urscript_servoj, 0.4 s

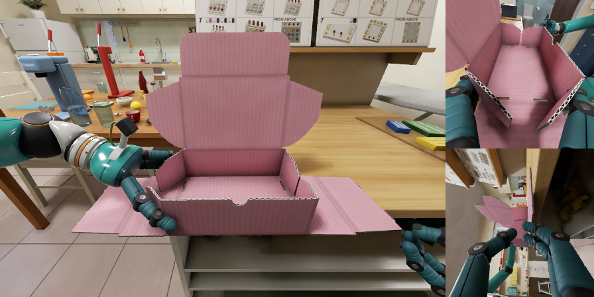R joints -21 35 -1 103 -32 45 -120, 331 -270 844, 73 68 7, 6 4 -100, 8, tips 0 -13 146, 12 12 147, -12 12 147. L joints 40 49 -46 89 -57 54 -169, 430 72 853, -4 -91 -41, -100 2 5, 126, tips 0 84 140, 12 -70 147, -12 -70 147. Torso joints 484. Base. Head 0 30. Camera 198 0 1065, 87 0 -50, 0 -100 0
servoj([-0.3626, 0.6163, -0.0218, 1.8050, -0.5574, 0.7864, -2.0983]) # right
rq_move(239) # right
set_thumb([0.000, -0.013, 0.146]) # right
set_index([0.012, 0.012, 0.147]) # right
set_middle([-0.012, 0.012, 0.147]) # right
servoj([0.7012, 0.8582, -0.7950, 1.5586, -0.9933, 0.9459, -2.9413]) # left
rq_move(0) # left
set_thumb([0.000, 0.084, 0.140]) # left
set_index([0.012, -0.070, 0.147]) # left
set_middle([-0.012, -0.070, 0.147]) # left
set_torso([0.484])
set_base([0.000, 0.000, 0.0000])
set_head([-0.0017, 0.5224])

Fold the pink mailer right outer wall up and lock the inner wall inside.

servoj([-0.0997, 1.1099, -0.1538, 2.0050, -0.9431, 0.6551, -1.4550]) # right
rq_move(238) # right
set_thumb([0.000, -0.014, 0.145]) # right
servoj([0.7032, 0.8557, -0.7981, 1.5515, -0.9914, 0.9523, -2.9397]) # left
rq_move(8) # left
set_thumb([0.000, 0.059, 0.150]) # left
set_index([0.012, -0.049, 0.152]) # left
set_middle([-0.012, -0.045, 0.153]) # left
set_base([0.000, 0.000, 0.0002])
